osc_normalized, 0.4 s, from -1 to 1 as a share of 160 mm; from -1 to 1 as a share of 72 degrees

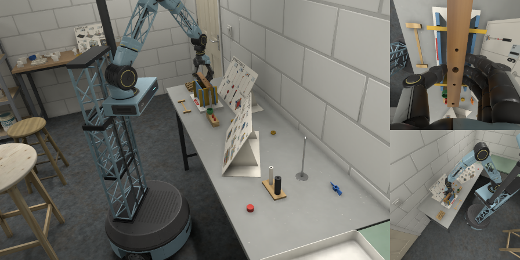R 399 528 186, 2 0 -100, 89 45 2, 32, tips 0 -28 175, 30 28 177, 0 28 178, -30 28 178. Base. Camera 855 -1483 1034, -23 82 -52, 97 21 -11

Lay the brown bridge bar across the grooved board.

[0.001, -0.003, -0.061, 0.000, 0.000, 0.000, 0.77, 0.000, 0.000, 0.000, 0.000, 0.000, 0.000, 0.000, 0.000, 0.000, 0.000, 0.000, 0.000, 0.000, 0.000, 0.000]
